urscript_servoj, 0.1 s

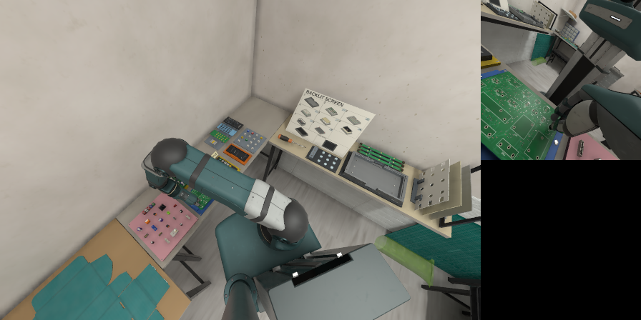R joints -48 63 88 68 -167, 342 282 854, 7 -12 -99, -79 -62 2, 0, tips 15 41 124, 24 53 126, 7 52 125. Torso joints 745. Base. Camera 6 150 1684, 51 -18 -84, -32 -95 0
servoj([-0.8413, 1.1030, 1.5391, 1.1807, -2.9185])
rq_move(255)
set_thumb([0.015, 0.041, 0.124])
set_index([0.024, 0.053, 0.126])
set_middle([0.007, 0.052, 0.125])
set_torso([0.745])
set_base([0.000, 0.000, 0.0000])

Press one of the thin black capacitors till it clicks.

servoj([-0.8410, 1.1174, 1.5284, 1.1774, -2.9189])
set_thumb([0.016, 0.053, 0.120])
set_index([0.022, 0.047, 0.124])
set_middle([0.006, 0.047, 0.122])
set_base([0.000, 0.000, -0.0001])
